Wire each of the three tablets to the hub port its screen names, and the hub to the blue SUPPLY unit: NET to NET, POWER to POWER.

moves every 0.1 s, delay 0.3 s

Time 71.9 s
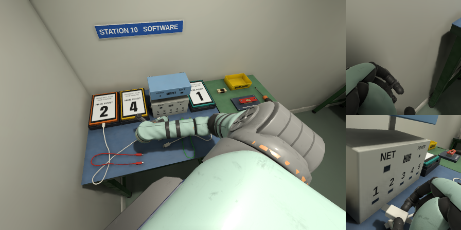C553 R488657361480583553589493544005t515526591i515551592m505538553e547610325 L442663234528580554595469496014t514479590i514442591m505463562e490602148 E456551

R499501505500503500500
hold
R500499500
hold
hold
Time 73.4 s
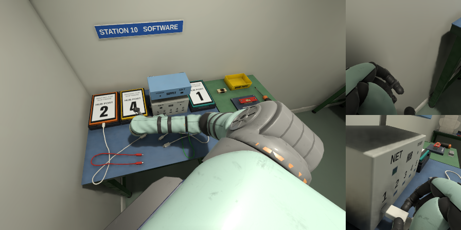C553 R486658366487583555595495530005t515527590i515551592m505538553e540610326 L442663234529579554595469496014t514479590i514442591m505463562e490602149 E456551

hold
hold
R499499501t502520487i505480485
R499500502501500501500t503525483i506476480
R498499503t503526482i506475479
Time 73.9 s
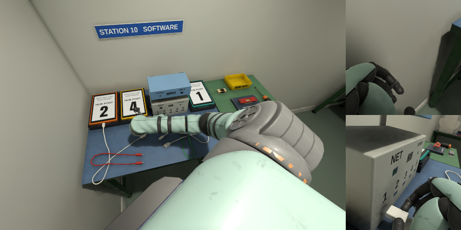C553 R486658366487583555595495530005t515527591i515551592m505538553e540610326 L442663234529579554595469496014t514479590i514442591m505463562e490602148 E456551

R498499505t504527481i507474478
R498499506t504527480
R497499507
R496499508i507473477
R496499508
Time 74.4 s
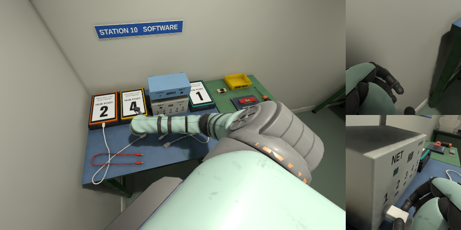C553 R486658367486582555596496529005t514527591i515551592m505538553e540610326 L442663234528579554595469496014t514479590i514442591m505463562e490602149 E456551

hold
hold
hold
hold
R498499502t503522486i505478484
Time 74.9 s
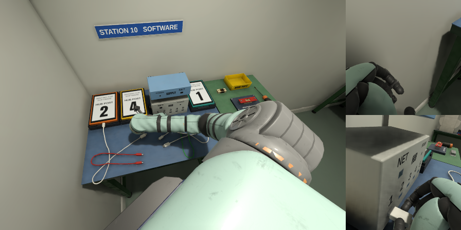C553 R486658368486582555596496529005t514527591i515551592m505538553e539610326 L442663234528579554595469496014t514479590i514442591m505463562e490602149 E456551

R499499501t501508496i502491496
Rt500499500i500501500
Rt500498500
Rt500497500i499502500
R499499499t500497500i499502500
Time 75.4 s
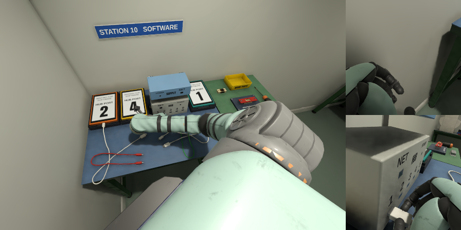C553 R486658368486582555596496529005t513527591i515551592m505538553e539610326 L442663234528579554595469496014t514479590i514442591m505463562e490602149 E456551

R501499494501502501500t500495500i499505500m500500501
R503499489502504503500t501497500i500505499m500499505
R504500487503504503500i500502499m500499506
R503500488503503503500m500499506
R501500493502502502500m500500504
